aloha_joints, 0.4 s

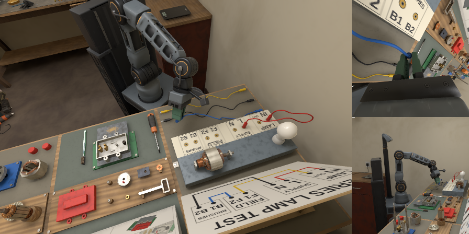R joints 6 -6 122 -35 56 0, 408 -130 116, 15 -50 -85, 16 -84 52, 12. Torso joints 311. Base. Camera 677 -396 643, -42 40 -82, 76 65 -8
[0.113, -0.105, 2.126, -0.612, 0.982, -0.004, 0.12, 0.311, 0.000, 0.000, 0.000]

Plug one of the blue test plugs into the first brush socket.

[0.175, -0.153, 2.164, -0.518, 0.694, 0.407, 0.00, 0.311, 0.000, 0.000, 0.000]
